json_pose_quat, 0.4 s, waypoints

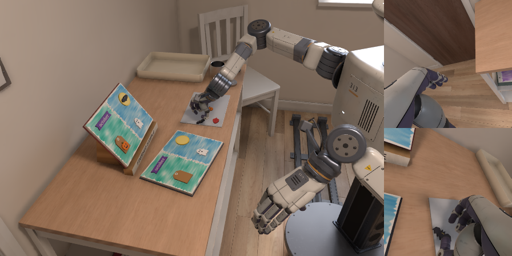R 511 -445 41, 0 0 -100, 41 -91 0, 15, tips 17 26 107, 17 68 108, 6 43 74, -10 40 66, -21 39 60. L 531 232 226, 0 0 -100, -100 0 0, 96, tips 15 12 123, 21 -106 124, 4 -106 125, -13 -107 122, -28 -104 102. Base. Camera 826 596 813, -20 -77 -61, -96 29 -4
{"right": {"position": [0.511, -0.445, 0.041], "rotation": [0.000, 0.978, 0.208, 0.000], "gripper": 0.015, "thumb": [0.017, 0.026, 0.107], "index": [0.017, 0.068, 0.108], "middle": [0.006, 0.043, 0.074], "ring": [-0.010, 0.040, 0.066], "little": [-0.021, 0.039, 0.060]}, "left": {"position": [0.531, 0.232, 0.226], "rotation": [0.001, 0.707, -0.707, 0.001], "gripper": 0.096, "thumb": [0.015, 0.012, 0.123], "index": [0.021, -0.106, 0.124], "middle": [0.004, -0.106, 0.125], "ring": [-0.013, -0.107, 0.122], "little": [-0.028, -0.104, 0.102]}, "base": [0.000, 0.000, 0.000]}

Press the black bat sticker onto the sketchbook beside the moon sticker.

{"right": {"position": [0.501, -0.454, 0.029], "rotation": [0.001, 0.979, 0.206, 0.000], "index": [0.016, 0.068, 0.108], "little": [-0.022, 0.040, 0.058]}, "left": {"position": [0.532, 0.232, 0.226]}}
